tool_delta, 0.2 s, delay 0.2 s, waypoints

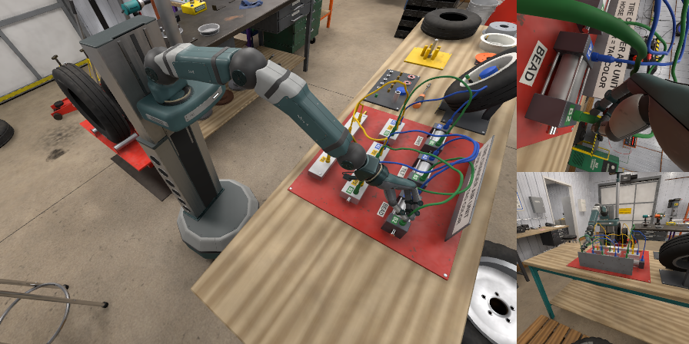R 370 618 311, 24 62 -75, 96 -6 26, 1, tips 11 36 124, 26 54 126, 5 49 124. Base. Camera 1570, -7 78 62, 100 8 0

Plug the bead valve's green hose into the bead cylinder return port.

R497499498500500499499t505511496i498497497m500503499 B500500500
